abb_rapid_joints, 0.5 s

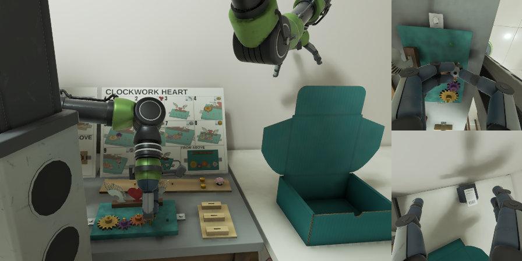R joints 22 37 78 32 -105 51, 729 -423 348, 56 -20 -81, 21 -91 37, 126, tips 0 -75 146, 12 74 147, -12 74 147. L joints -62 -5 88 40 -88 80, 176 -109 41, 0 -1 -100, -93 -37 0, 7, tips 0 12 129, 12 -11 130, -12 -12 131. Torso joints 779. Base. Camera -356 -356 463, 91 24 -33, 27 -96 3
T_ROB_R: MoveAbsJ [22.4,36.8,78.5,31.9,-105.4,50.5], vmax, fine, tool0;
T_ROB_R: g_MoveTo 126.1;
T_ROB_R: Set_thumb [0.0,-74.9,145.6];
T_ROB_R: Set_index [11.5,73.6,146.7];
T_ROB_R: Set_middle [-11.5,73.6,146.7];
T_ROB_L: MoveAbsJ [-62.1,-4.9,87.8,39.9,-88.2,80.3], vmax, fine, tool0;
T_ROB_L: g_MoveTo 6.5;
T_ROB_L: Set_thumb [0.0,12.1,129.0];
T_ROB_L: Set_index [11.5,-11.5,130.3];
T_ROB_L: Set_middle [-11.5,-11.6,130.5];
Set_torso [779.4];
Set_base [0.0,0.0,0.0];

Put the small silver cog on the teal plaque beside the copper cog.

T_ROB_L: MoveAbsJ [-62.1,-4.4,84.7,40.0,-86.2,78.7], vmax, fine, tool0;
T_ROB_L: g_MoveTo 3.2;
T_ROB_L: Set_thumb [0.0,10.3,128.8];
T_ROB_L: Set_index [11.5,-8.9,128.8];
T_ROB_L: Set_middle [-11.5,-10.5,129.8];
Set_base [0.1,0.0,0.0];
